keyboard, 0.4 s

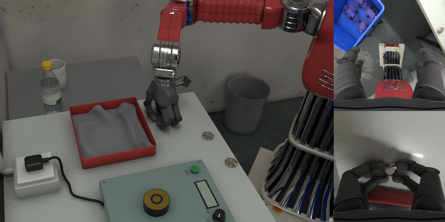R 32 765 873, 0 100 0, 56 0 -83, 20, tips 19 -17 130, 18 19 130, -18 14 130, -18 -10 130. L 512 513 624, 0 100 0, -90 0 44, 126, tips 18 74 147, 18 -74 147, -18 -74 147, -18 74 147. Camera 762, 4 64 77, 100 -6 0

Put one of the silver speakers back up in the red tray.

R> r22 x15
